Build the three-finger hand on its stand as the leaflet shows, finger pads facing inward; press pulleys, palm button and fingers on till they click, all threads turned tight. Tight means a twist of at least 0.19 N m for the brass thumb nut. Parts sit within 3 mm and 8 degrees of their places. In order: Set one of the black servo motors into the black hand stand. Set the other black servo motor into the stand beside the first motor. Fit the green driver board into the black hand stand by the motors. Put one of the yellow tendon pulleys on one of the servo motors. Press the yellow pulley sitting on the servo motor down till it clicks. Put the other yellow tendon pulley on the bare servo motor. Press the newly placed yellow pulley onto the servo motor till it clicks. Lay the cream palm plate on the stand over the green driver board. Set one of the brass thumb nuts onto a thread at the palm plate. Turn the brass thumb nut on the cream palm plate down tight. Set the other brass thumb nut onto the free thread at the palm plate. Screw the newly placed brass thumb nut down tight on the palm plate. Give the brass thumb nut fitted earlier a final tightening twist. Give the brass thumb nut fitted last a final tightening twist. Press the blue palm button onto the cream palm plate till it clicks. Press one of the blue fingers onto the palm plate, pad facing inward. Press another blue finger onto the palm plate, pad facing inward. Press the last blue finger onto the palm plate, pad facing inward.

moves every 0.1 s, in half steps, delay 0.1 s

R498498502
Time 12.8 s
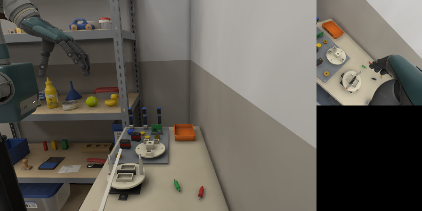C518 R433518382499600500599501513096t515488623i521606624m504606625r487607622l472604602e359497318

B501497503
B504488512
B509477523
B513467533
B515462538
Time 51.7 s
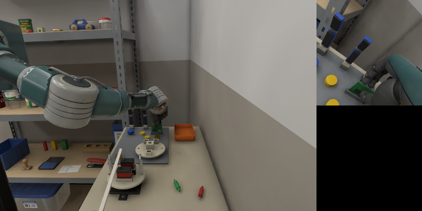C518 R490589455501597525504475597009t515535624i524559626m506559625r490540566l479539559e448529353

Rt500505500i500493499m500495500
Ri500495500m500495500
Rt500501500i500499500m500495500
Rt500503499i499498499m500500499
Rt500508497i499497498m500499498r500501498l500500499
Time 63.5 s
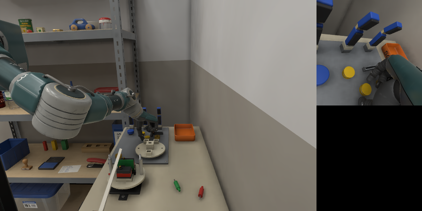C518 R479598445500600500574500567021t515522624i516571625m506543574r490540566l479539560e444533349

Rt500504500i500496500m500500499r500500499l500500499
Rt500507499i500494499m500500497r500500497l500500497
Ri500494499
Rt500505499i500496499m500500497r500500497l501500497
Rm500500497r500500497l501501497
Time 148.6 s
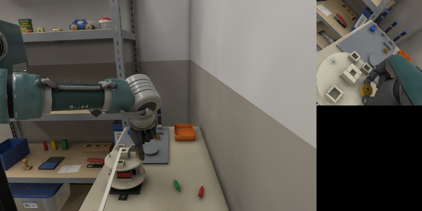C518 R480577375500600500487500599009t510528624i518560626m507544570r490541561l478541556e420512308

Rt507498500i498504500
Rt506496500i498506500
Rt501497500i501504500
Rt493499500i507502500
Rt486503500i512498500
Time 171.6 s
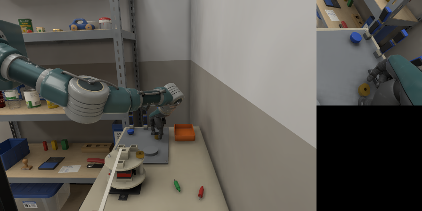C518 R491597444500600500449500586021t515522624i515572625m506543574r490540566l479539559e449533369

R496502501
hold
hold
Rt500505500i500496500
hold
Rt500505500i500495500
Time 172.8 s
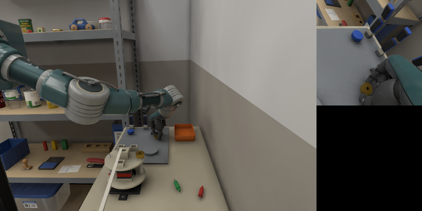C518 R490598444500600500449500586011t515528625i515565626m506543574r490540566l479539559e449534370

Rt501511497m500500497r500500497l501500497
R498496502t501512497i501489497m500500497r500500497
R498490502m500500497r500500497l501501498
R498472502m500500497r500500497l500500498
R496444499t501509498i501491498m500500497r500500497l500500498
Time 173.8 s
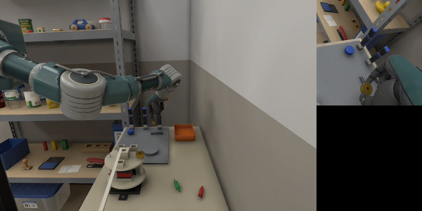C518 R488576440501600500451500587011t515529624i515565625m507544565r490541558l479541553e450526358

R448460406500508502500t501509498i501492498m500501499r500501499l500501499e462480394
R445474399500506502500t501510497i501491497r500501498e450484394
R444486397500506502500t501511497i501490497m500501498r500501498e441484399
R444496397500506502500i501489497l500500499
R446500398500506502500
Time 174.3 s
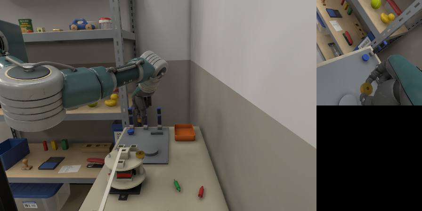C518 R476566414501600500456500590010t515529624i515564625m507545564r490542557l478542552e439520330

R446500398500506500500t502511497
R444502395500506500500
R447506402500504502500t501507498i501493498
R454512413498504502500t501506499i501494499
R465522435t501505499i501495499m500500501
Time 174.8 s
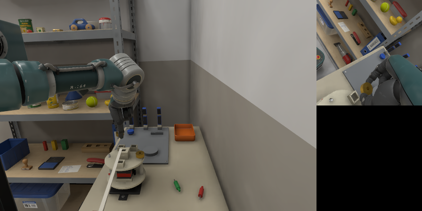C518 R462566386501600500461500592010t515529624i515564625m507545563r490543556l478542551e419510307

R476530458t501505499m500499502r500500501l501500501
R487528480m500499503r500499502l501499502
hold
R496502499
hold
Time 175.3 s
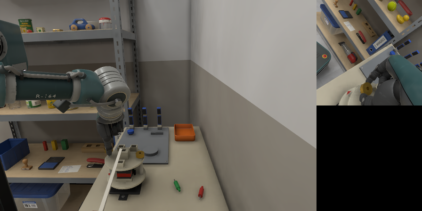C518 R457572375500600500462500592011t515529624i515565625m507544566r490542558l479541553e411505302

hold
R498500502502500502500
R498502502503500505500
R498504500
R498504500
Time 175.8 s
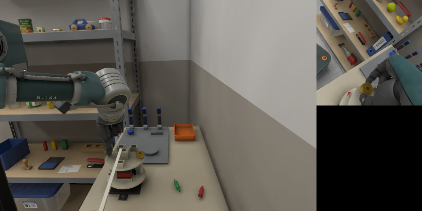C518 R457573375498600501462499592011t515529624i515565625m507544566r490542558l479541553e411506302

R498504502
R497506504
R498506502
R498506502
R498506502
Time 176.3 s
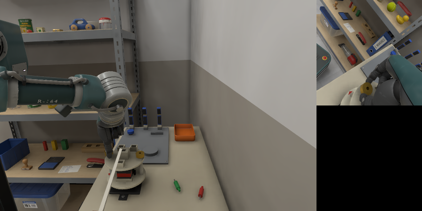C518 R457574375498600501462498592011t515529624i515565625m507544566r490542558l479541553e411506302

R498506502
R498506502
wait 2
R498498502t501507498i501493498
Rm500500499
Rr500501499l500501499
Rt501507499m500501499
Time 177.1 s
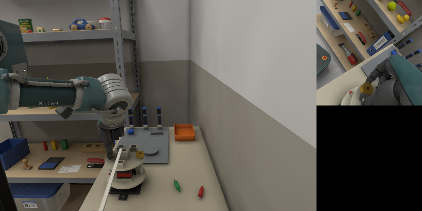C518 R457576375498600501462498592010t516529624i516564625m507544565r490542558l478541552e411507302

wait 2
Rt501507498m500500501r500500501l500500501
R496500499t500496500i500504500m500499502r500499502l500499502
Rt498495500i501505500m500499503r500499503
Rt494496500i506503500m500500503l501500502
Rt488501500i512498500m500500503r500500502
Rt486506500i514494500r500500502l500500502
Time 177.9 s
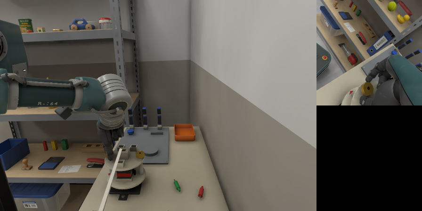C518 R457576375498600501462498592016t511525624i520569625m507544568r490541561l479541555e411507302

Rt490508500i510492500m500500502
Rt498509499i502492499
Rt506511499i495489498r500500501
Rt510512498i493488496m500500501l501500501
Rt511508500i495492498
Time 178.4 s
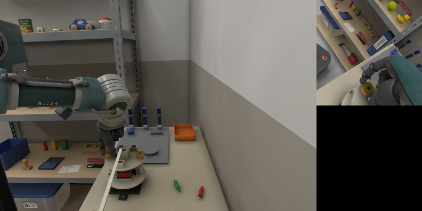C518 R457576375498600501462498592001t502535624i529557625m507544570r490541563l478541556e411507302

Rt510507499i495493497r500500501
R497498504t511507499i495493497
Rt511508498i494493497
Rt512509497i494493497
Rt511510496i493492496m500500501
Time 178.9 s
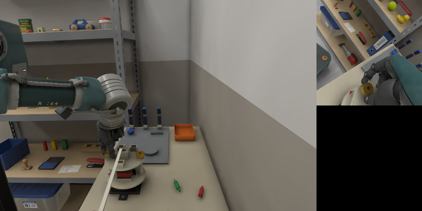C518 R457576375498600501462498592006t507531625i525560625m507544571r490541564l479541557e411507302

Rt511512496i494491496
Rt509513496i495489496
R500498502500500500500t507514496i498489497
Rt501499499i498502500
Rt499496500i499505500
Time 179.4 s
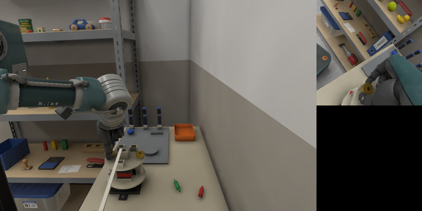C518 R457576375498600501461498592009t518530624i515564625m507544572r490541564l479541557e411507302

Rt499495500i499505500
R498500502t495497500i503503500
Rt489500500i510500500
Rt484504500i514495500
Rt485507500i513493500
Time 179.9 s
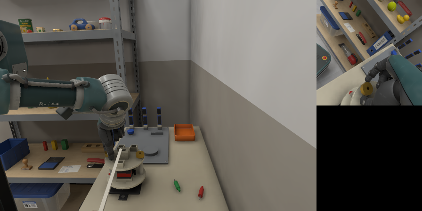C518 R457576375498600501462498592016t512525624i519568625m507544572r490541564l479541557e412507302

Rt494509499i506492499
Rt503511499i498490498
Rt510513499i494488497
Rt511508500i494491498
R496498501
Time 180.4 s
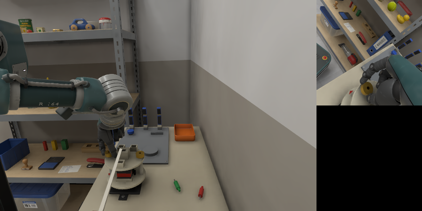C518 R457576375498600501462498592000t502536624i528557625m507544572r490541564l479541557e411507302

Rt511507499i495493497
Rt511508498i495493497
Rt512508497i494493496
Rt512509496i494492496
Rt512510496i494491496
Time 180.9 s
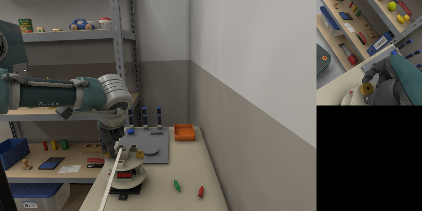C518 R457576375498600501462498592006t507532624i523561625m507544572r490541564l479541557e411507302

Rt511512496i495490496
Rt510513496
Rt505499500i498501500
Rt503497500i499503500
Rt502495500i499505500
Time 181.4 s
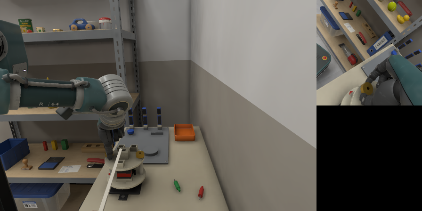C518 R457576375498600501462498592011t516529624i516565625m507544572r490541564l479541557e411507302

Rt499496500i501504500
Rt492498500i506502500
Rt486503500i513497500
Rt484507500i514493500
Rt490508500i509492500
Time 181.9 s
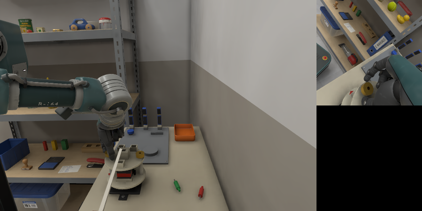C518 R457576375498600501462498592014t506526624i525567625m507544572r490541564l479541557e411507302

Rt499510499i501491499
Rt507512499i495489498
Rt510512498i493488496
Rt511507499i495493497
hold
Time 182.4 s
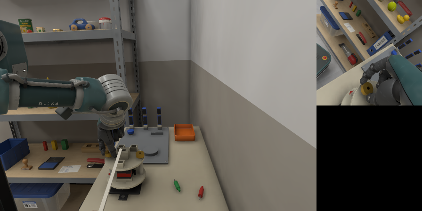C518 R457576375498600501462498592000t502536624i528557625m507544572r490541564l479541557e411507302

Rt511507499i495493497
Rt511508498i494493497
Rt512508497i493493496
Rt513510496i494492496
Rt512511496i495490496
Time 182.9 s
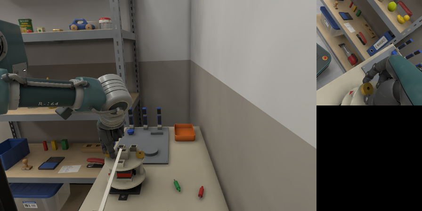C518 R457576375498600501461498592007t508531624i522562625m507544572r490541564l479541557e411507302

Rt511512496i497489497
hold
Rt504499500i498502500
Rt502495500i498505500
hold
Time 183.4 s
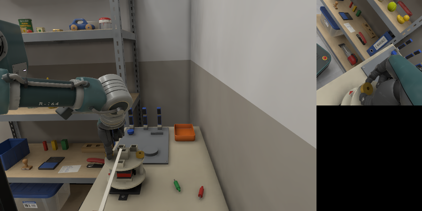C518 R457576375498600501462498592011t516529624i516565625m507544572r490541564l479541557e411507302

Rt495497500i504503500
Rt488501500i511499500
Rt484505500i515495500
Rt486507500i512493500
Rt495509500i504491499
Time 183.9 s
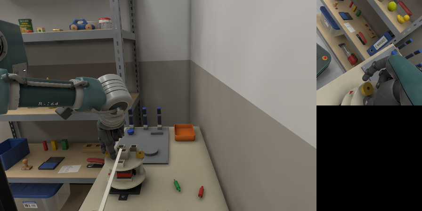C518 R457576375498600501462498592012t503528624i528566625m507544572r490541564l479541557e411507302

Rt505511499i497489498
Rt510513499i493487497
Rt511508499i494492497
hold
Rt511507499i495493497
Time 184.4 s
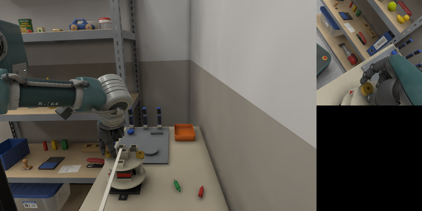C518 R457576375498600501462498592001t502535624i527558625m507544572r490541564l479541557e411507302

Rt512508498i495492497
Rt512508497i494492496
Rt513510496i494492496
Rt512511496i494491496
Rt511512496i495489496
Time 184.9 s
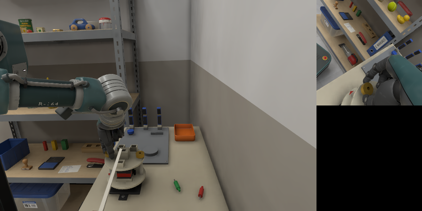C518 R457576375498600501462498592008t510530624i521563625m507544572r490541564l479541557e411507302

Rt508513496i497488497
Rt502499500i497501500
Rt501496500i499504500
Rt500495500i499505500
Rt497496500i502504500
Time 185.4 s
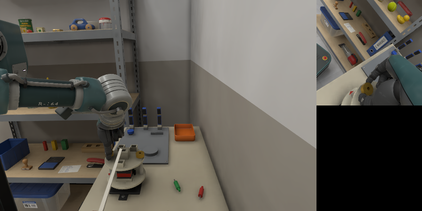C518 R457576375498600501462498592012t517528624i515566625m507544572r490541564l479541557e411507302

R498500502t490499500i508501500
Rt485504500i514496500
Rt485508500i514493500
Rt492509500i508492500
Rt501510499i499490498
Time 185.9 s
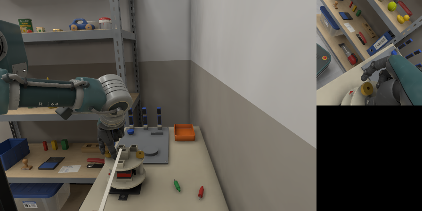C518 R457576375498600501462498592012t502528625i529565626m507544572r490541564l479541557e411507302

Rt508512499i494488497
Rt510512498i493488496
Rt511508499i495493498
Rt511507499
Rt512507498i495493497
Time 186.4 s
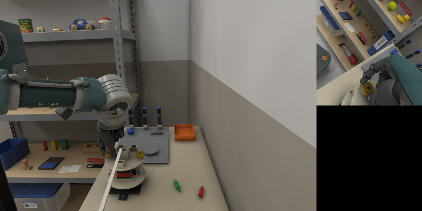C518 R457576375498600501462498592002t503534624i527558625m507544572r490541564l479541557e411507302

Rt512509497i494493496
Rt512510497i493493496
Rt512511496i494492496
Rt511512496i495490496
Rt509513496
